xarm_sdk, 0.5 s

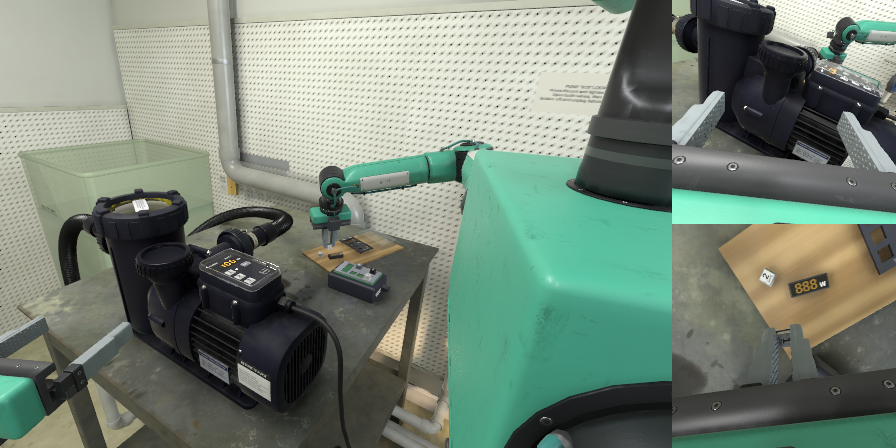R 462 -588 88, 8 -22 -97, -82 -56 6, 13. L 579 65 241, 14 -99 -7, -98 -15 10, 110. Base. Camera 197 288 534, 25 -89 -39, -96 -29 5
right.set_servo_cartesian([461.9, -588.1, 88.0, 176.5, -13.3, -54.9])
right.set_gripper_position(99)
left.set_servo_cartesian([578.8, 65.3, 240.6, 126.8, -83.1, -28.3])
left.set_gripper_position(850)
base.move(0.0, 0.0, 0.0)

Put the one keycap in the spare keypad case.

right.set_servo_cartesian([427.8, -555.8, 133.8, 178.7, -4.4, -8.3])
right.set_gripper_position(69)
left.set_servo_cartesian([579.0, 65.3, 240.5, 126.7, -83.2, -28.3])
base.move(-0.1, 0.0, 0.0)
